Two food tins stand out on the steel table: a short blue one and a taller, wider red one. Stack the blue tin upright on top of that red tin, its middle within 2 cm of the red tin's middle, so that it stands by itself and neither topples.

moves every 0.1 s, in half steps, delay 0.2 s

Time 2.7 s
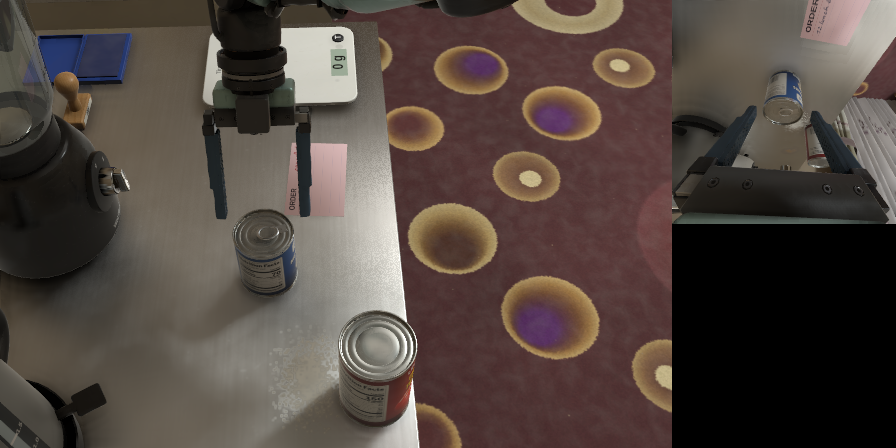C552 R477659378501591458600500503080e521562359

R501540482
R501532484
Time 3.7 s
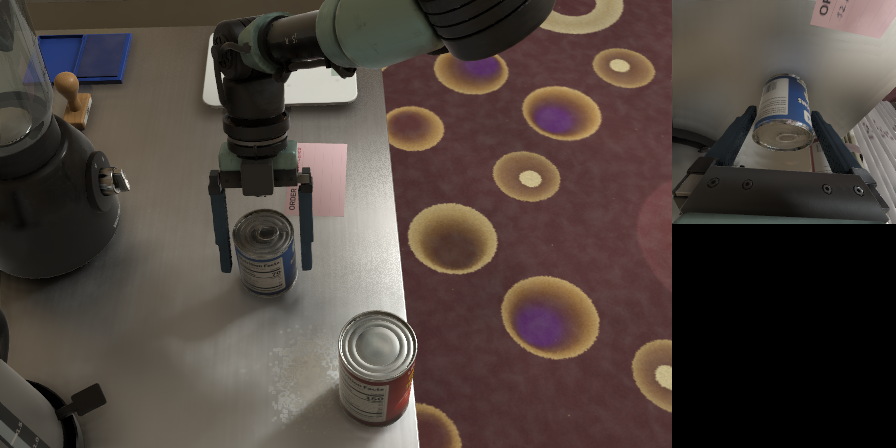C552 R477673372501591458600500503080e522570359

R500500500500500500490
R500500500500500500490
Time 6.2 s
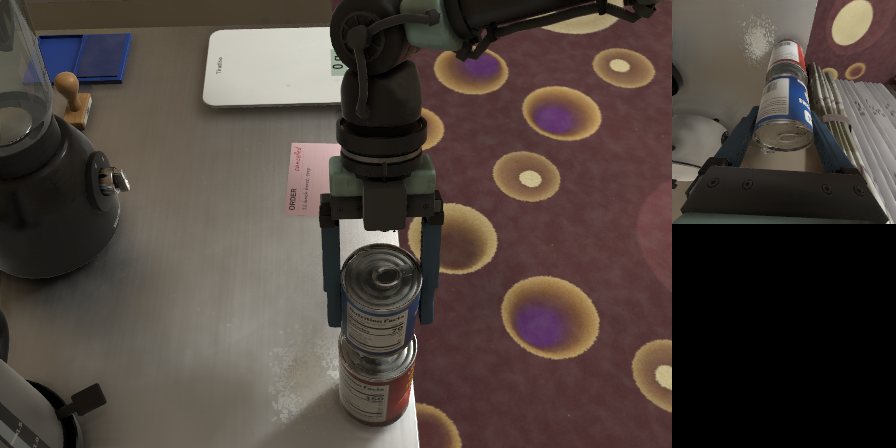C552 R507639333501591458600500504068e570543347

hold
hold
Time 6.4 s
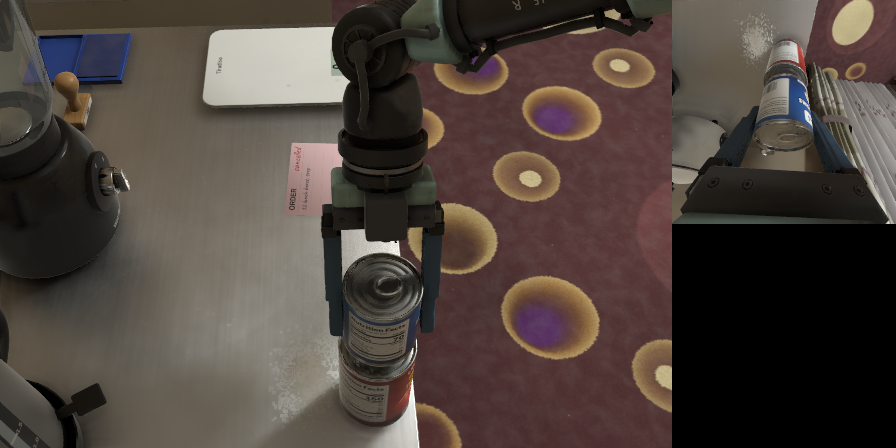C552 R507640333502591458600500504068e570544347

R499506501
R499516501500502500500
R499518501
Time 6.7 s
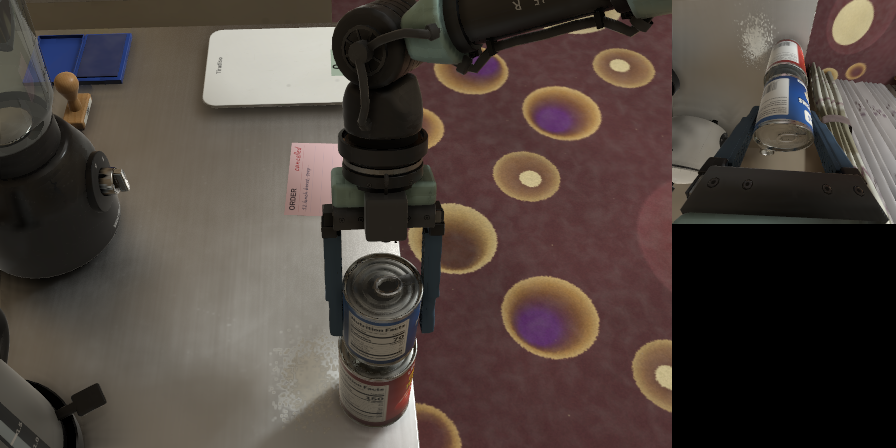C552 R507640333501591458600500504068e570544347

R501514501
R500508500
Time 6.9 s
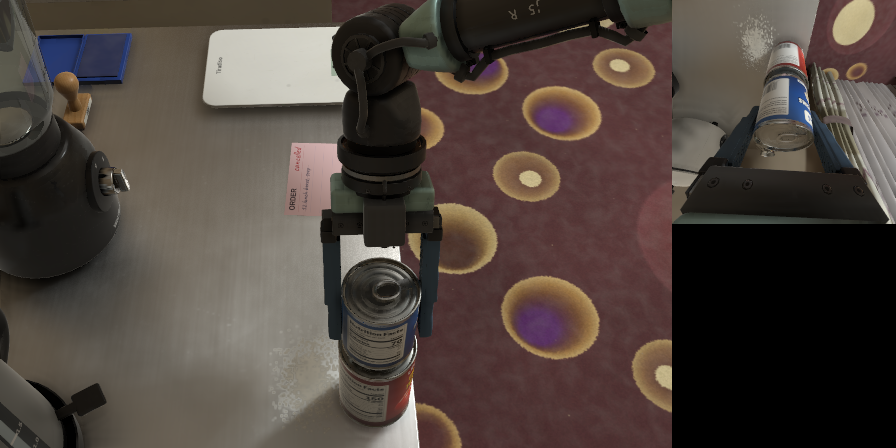C552 R507642333501591458600500503068e570546347

R500506500
hold
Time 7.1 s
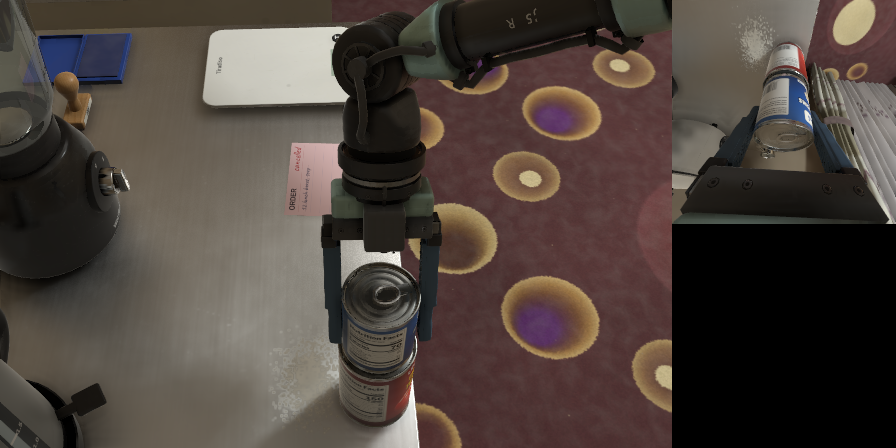C552 R507644333501591458600500503068e569547346

R501500501
hold
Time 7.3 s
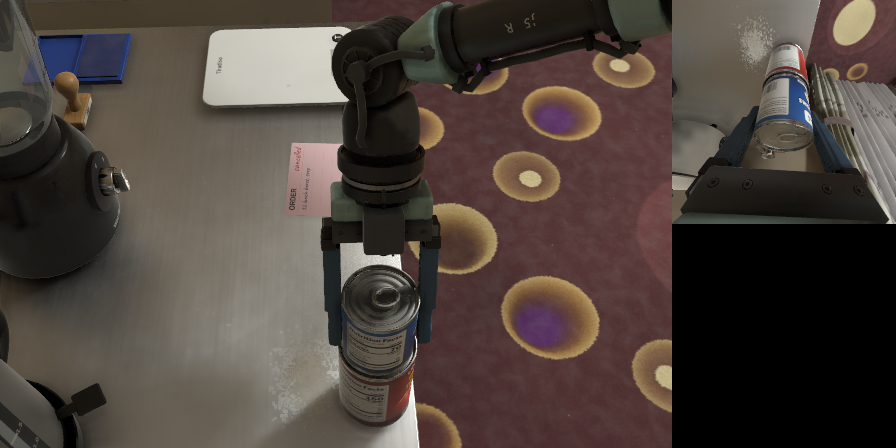C552 R507645333501591458600500503068e569548346

hold
R500500500500500500512
hold
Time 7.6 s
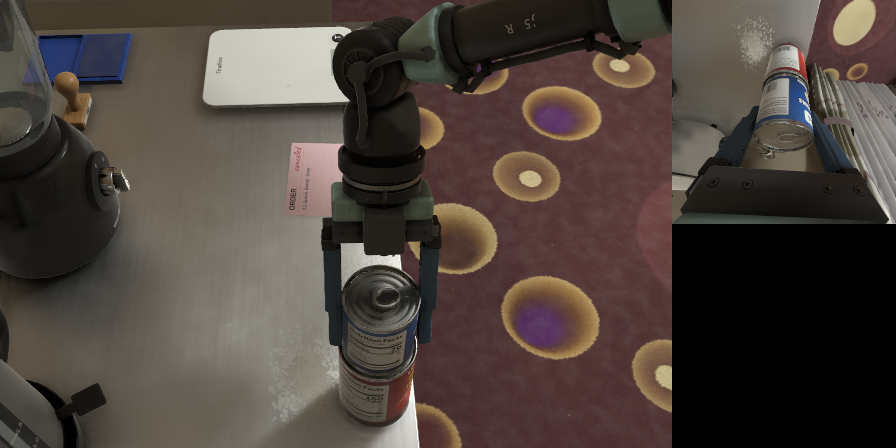C552 R507645333501591458600500503068e569548346

hold
hold
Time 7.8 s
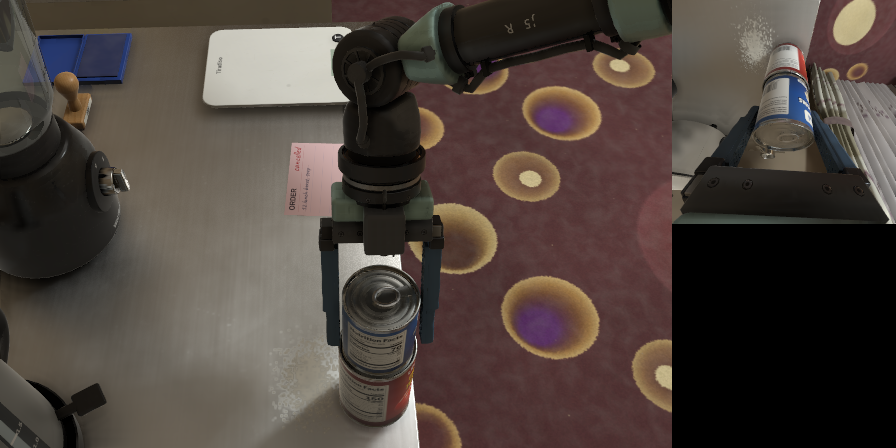C552 R507645333501591458600500503078e569548346

R500498503
R500480511
R501456520
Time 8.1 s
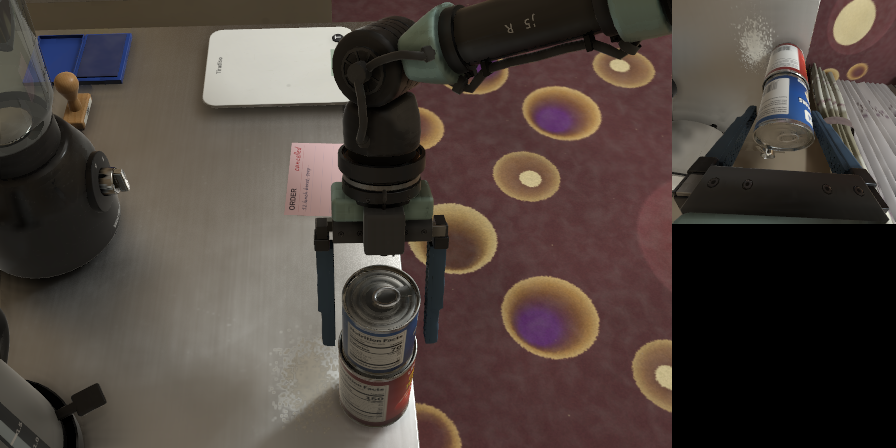C552 R507645333501591458600500503080e569548346

R500434530
R498420537
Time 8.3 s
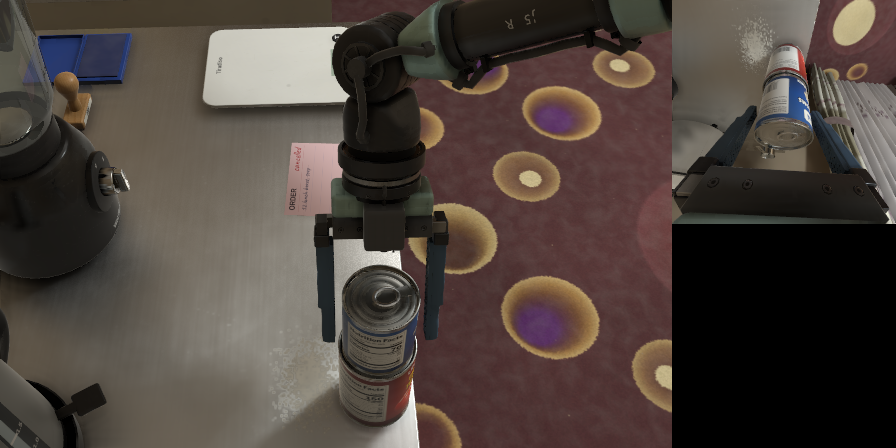C552 R507643334501591458600500503080e569546346

R498418540e517474508
R498424537e517488505
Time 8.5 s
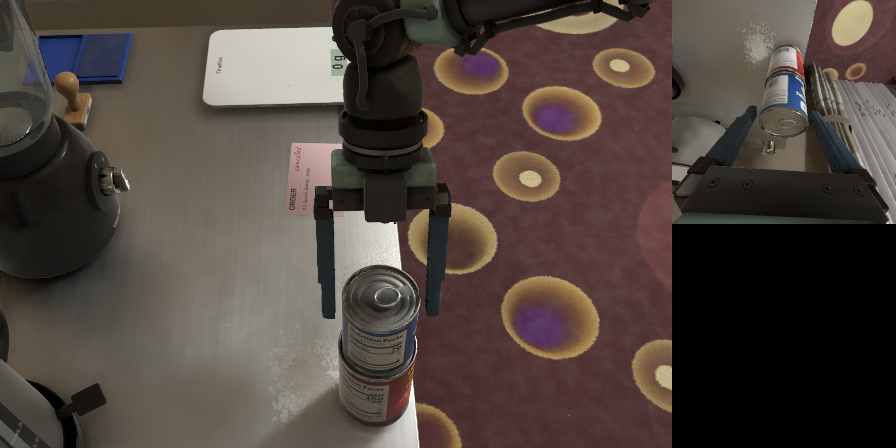C552 R507636337501591458600500503080e570542348

R500436530e513492504
R501448523e510502501
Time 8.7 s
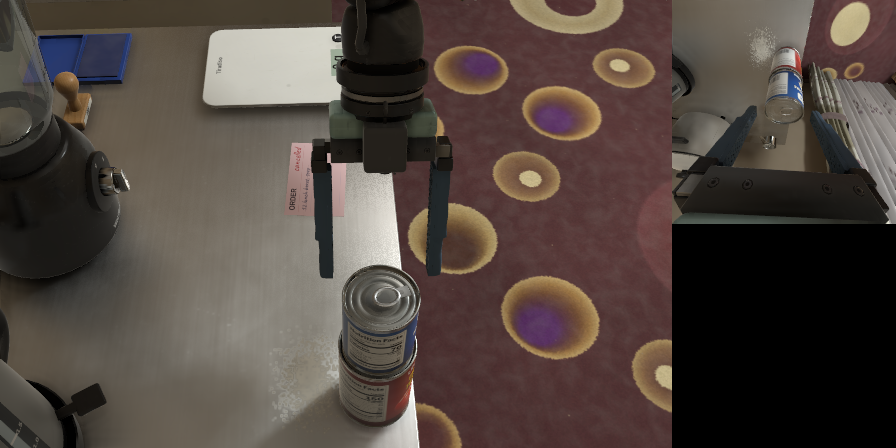C552 R507627342501591458600500503080e572538349

R500470514e506506500
hold
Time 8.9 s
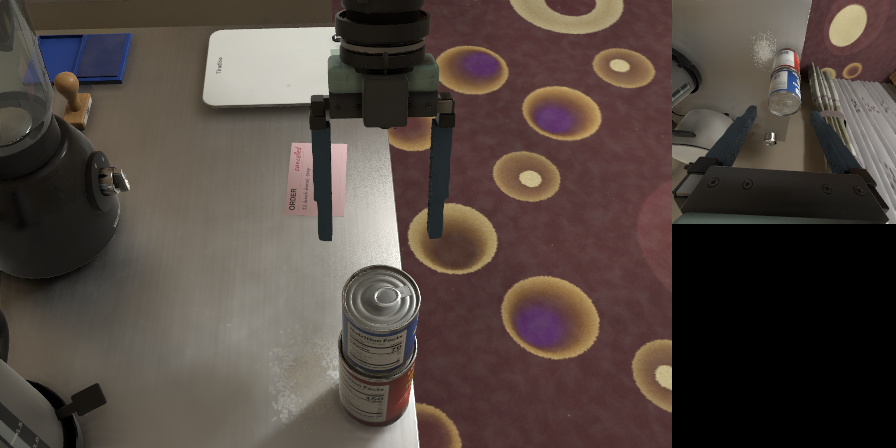C552 R507620345501591458600500503080e574537349

hold
hold
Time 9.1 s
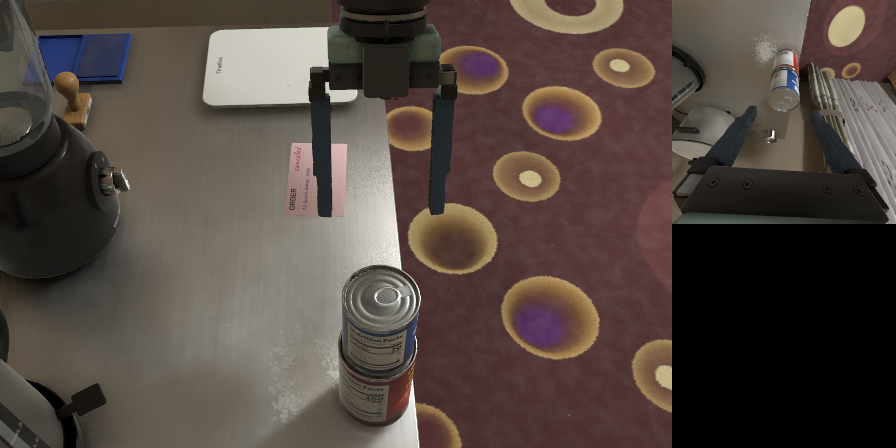C552 R507616347501591458600500503080e574537349

hold
hold
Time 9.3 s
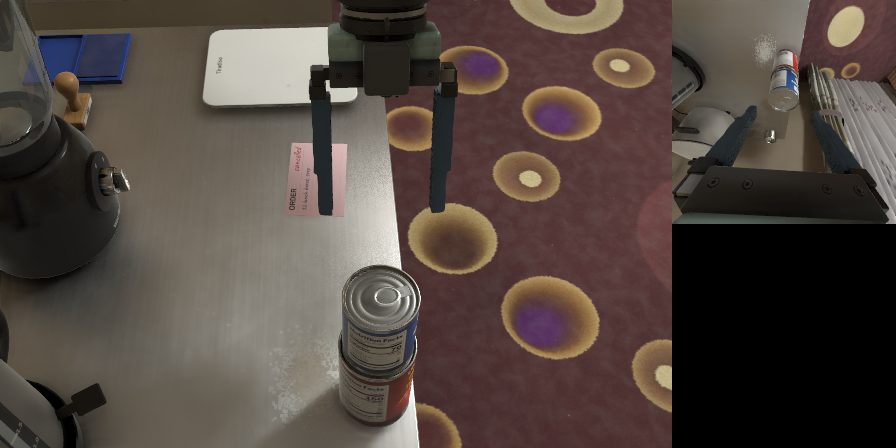C552 R507616347501591458600500503080e574537349

hold
hold
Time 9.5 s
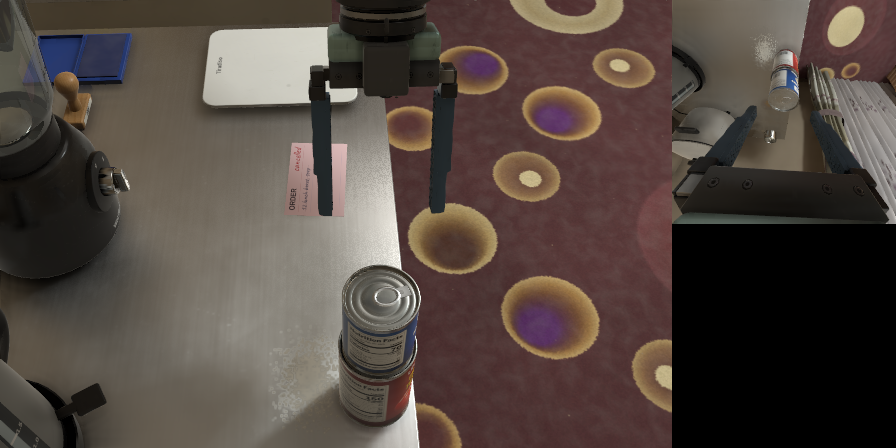C552 R507616347501591458600500503080e574537349

hold
hold
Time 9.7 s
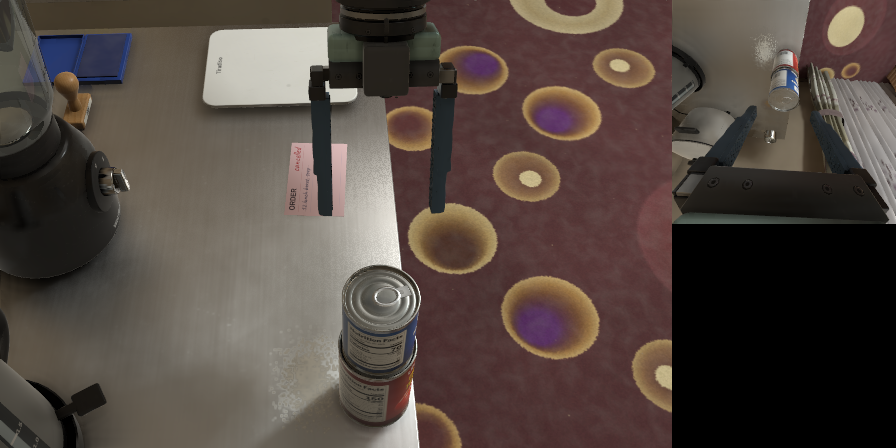C552 R507616347501591458600500503080e574537349

hold
hold
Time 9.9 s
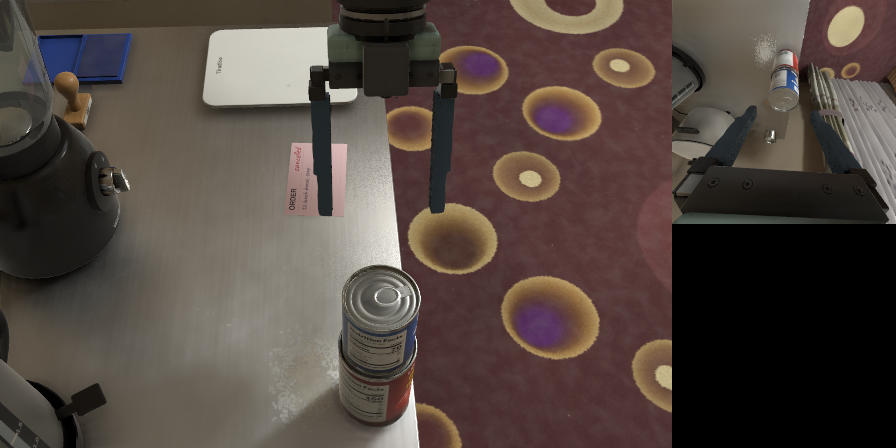C552 R507616347501591458600500503080e574537349

done
